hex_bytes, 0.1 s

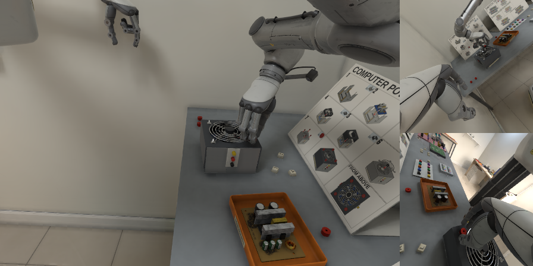R 163 326 564, -3 100 -3, -65 -5 -76, 22, tips 15 31 134, 26 70 135, 7 70 135, -11 44 71. L -225 166 831, 0 100 0, -100 0 9, 31, tips 13 -18 134, 16 -84 136, 7 -47 80, -11 -43 71. Base. Camera 438, 3 50 86, 100 -7 0

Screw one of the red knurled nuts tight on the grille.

7FB7FB7FF7FA7FD81EDDA8008008008008008008007F2800800800800800800800800800800B28800800800800800800800800800800800800800800800
